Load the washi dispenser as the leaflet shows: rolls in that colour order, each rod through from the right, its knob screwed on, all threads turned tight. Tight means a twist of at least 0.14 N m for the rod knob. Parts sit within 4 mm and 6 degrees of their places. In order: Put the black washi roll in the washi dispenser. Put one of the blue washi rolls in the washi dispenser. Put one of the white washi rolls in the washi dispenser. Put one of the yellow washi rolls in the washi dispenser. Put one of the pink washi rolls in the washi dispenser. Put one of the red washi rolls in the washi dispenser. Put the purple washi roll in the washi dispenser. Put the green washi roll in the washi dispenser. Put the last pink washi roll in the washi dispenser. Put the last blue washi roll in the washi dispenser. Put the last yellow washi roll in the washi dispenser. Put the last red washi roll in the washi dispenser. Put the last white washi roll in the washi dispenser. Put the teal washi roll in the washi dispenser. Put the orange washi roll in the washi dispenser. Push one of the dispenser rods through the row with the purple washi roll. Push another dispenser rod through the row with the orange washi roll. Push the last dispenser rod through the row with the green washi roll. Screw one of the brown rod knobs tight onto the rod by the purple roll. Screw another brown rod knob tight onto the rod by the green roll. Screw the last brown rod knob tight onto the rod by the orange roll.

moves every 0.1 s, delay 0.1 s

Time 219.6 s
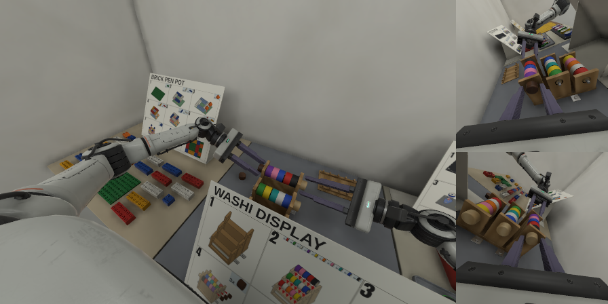C539 R564601332432527569541436565043e612579212 L532601351579546460448518417043e422567325

R500497502545500473477 L499500498466500521477
R500498501533500480500e468535490 L500499498475500515500
R501500500514500491500 L500499499489500507500
R500500500503500498500
hold
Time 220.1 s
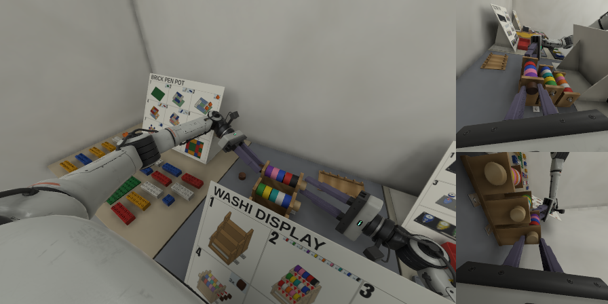C539 R564601333438508578512403519031e599595205 L532601350567544440449469420031e442563331

hold
hold
R499500500489500507500 L500501501509500495500
R499501499472500518500 L501501502523500487500
R498501499460500525500 L501501502531500481500
R498502499456500527500 L500501502533500479500e454508486
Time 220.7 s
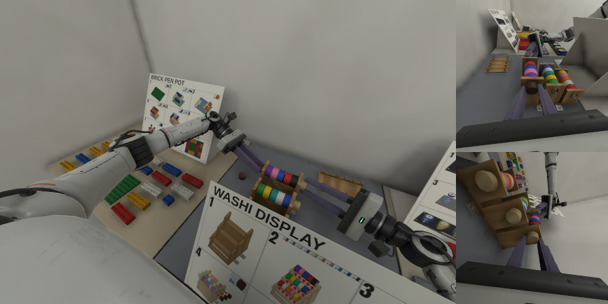C539 R564601332437515576524411538031e604591206 L532601351571547448447487416031e434564330

R498502498455500528500 L500501502534500479500
R498502498455501528500 L500500502534500480500
R498501498455501527500 L500500502534500480500
R498500499455501527500 L500499502534500479500
R498500499456501527500 L500499502534501479500
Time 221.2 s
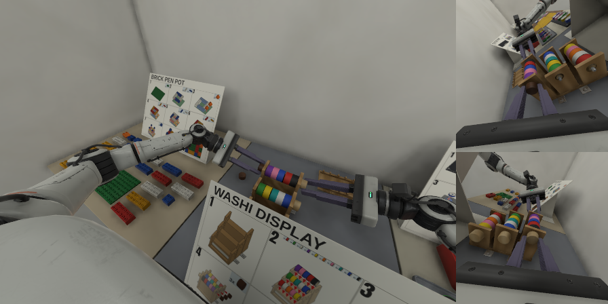C539 R563602331420534549552499585031e610574225 L533601352591536479460564435031e411572318

R499499499456502527500 L500498502534501480500
R499498500465502520512 L500499502527500485512
R500499501483501509500 L500500502513500493500
hold
L499501501500500500500
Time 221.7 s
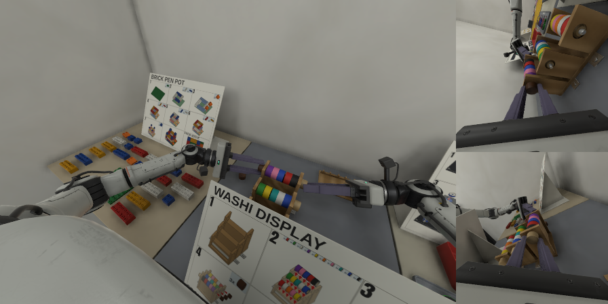C539 R563601330409528531542561567032e604570237 L533600352598517491481594470031e409582310

hold
hold
R501501501511501494500 L501500500492500505500
R501502502528501483500 L501501499478501513500
R502502501540500475500 L500501499469501519500
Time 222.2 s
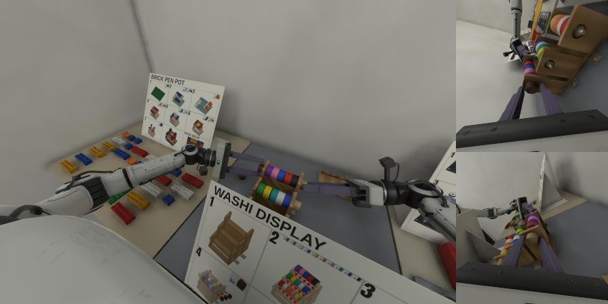C539 R563601331411529534545555571043e606571235 L533601352598519490479591466043e409580311

R502500502545500473500 L499501499467500521500
R502500503545500473500 L498502499466500521500
R501499502544499473500 L499502498465500521500
R501498502544499473500 L499501499466500521500e531482520
R501498502545500473500 L499500499466500521500
